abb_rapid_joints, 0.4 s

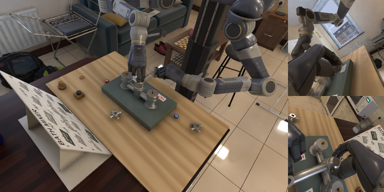R joints 32 86 -85 105 68 -63 33, 467 1 172, 1 1 -100, 72 70 2, 30, tips 13 25 124, 24 68 125, 6 70 125, -10 40 64, -21 39 57. L joints 87 43 -110 113 117 -49 -79, 345 27 125, 13 -70 -70, -12 69 -71, 0, tips 16 -42 124, 24 -52 125, 6 -50 125, -10 -41 61, -22 -40 55. Torso joints 649. Base. Camera 938 414 713, -53 -43 -73, -68 73 7
T_ROB_R: MoveAbsJ [31.7,86.3,-85.2,105.3,68.0,-62.5,33.0], vmax, fine, tool0;
T_ROB_R: g_MoveTo 29.6;
T_ROB_R: Set_thumb [13.0,24.6,123.8];
T_ROB_R: Set_index [24.0,68.4,125.1];
T_ROB_R: Set_middle [6.2,69.9,125.1];
T_ROB_R: Set_ring [-9.6,40.2,63.6];
T_ROB_R: Set_little [-20.9,38.8,57.1];
T_ROB_L: MoveAbsJ [87.3,43.5,-109.6,112.5,116.9,-49.1,-78.7], vmax, fine, tool0;
T_ROB_L: g_MoveTo 0.0;
T_ROB_L: Set_thumb [15.6,-41.9,124.3];
T_ROB_L: Set_index [23.6,-51.8,124.9];
T_ROB_L: Set_middle [6.3,-49.8,124.9];
T_ROB_L: Set_ring [-9.8,-41.2,60.7];
T_ROB_L: Set_little [-21.5,-40.3,55.1];
Set_torso [649.1];
Set_base [0.0,0.0,0.0];

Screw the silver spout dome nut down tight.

T_ROB_R: MoveAbsJ [27.4,87.0,-85.8,108.2,56.9,-72.8,58.0], vmax, fine, tool0;
T_ROB_R: g_MoveTo 12.9;
T_ROB_R: Set_thumb [20.4,60.9,109.7];
T_ROB_R: Set_index [21.0,49.4,119.1];
T_ROB_R: Set_middle [5.2,49.9,117.1];
T_ROB_R: Set_ring [-9.5,40.2,58.9];
T_ROB_R: Set_little [-19.9,39.8,54.1];
T_ROB_L: MoveAbsJ [87.2,43.4,-109.7,112.5,116.8,-49.0,-78.7], vmax, fine, tool0;
T_ROB_L: g_MoveTo 0.5;
T_ROB_L: Set_thumb [15.4,-46.3,123.0];
T_ROB_L: Set_index [22.4,-49.8,124.5];
T_ROB_L: Set_middle [6.1,-47.9,124.0];
T_ROB_L: Set_ring [-9.9,-40.7,61.2];
T_ROB_L: Set_little [-21.3,-40.3,55.1];
Set_base [-0.1,0.2,0.0];
